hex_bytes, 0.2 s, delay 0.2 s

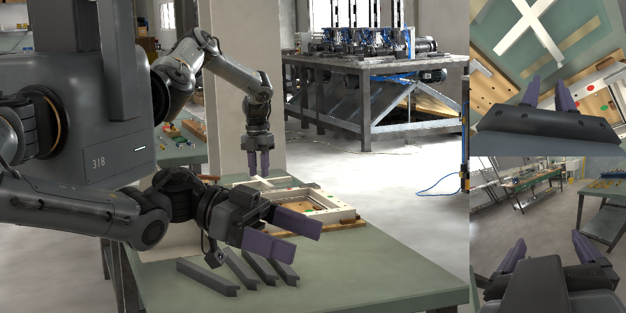R 74 318 946, 86 26 -44, -45 0 -89, 94. L 47 487 2130, 0 100 0, 85 0 -53, 32. Base. Camera 575, -1 20 98, 100 6 0

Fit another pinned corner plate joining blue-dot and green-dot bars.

8008008008008008000008335D58357F480051FA97800800800
